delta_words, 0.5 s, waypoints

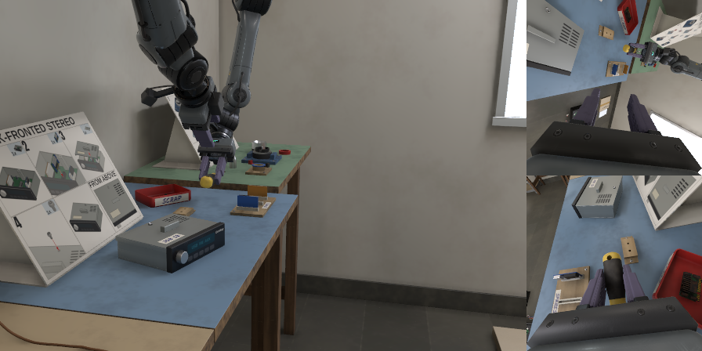R -139 362 1472, -14 66 -74, -98 1 20, 33. L -109 181 1152, 15 66 74, 14 -75 64, 50. Base. Camera 1262, 0 23 97, 100 -1 0

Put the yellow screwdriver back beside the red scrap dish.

R left 2 down 39 away 6 tipaway 1 close 10 L right 0 B500500500
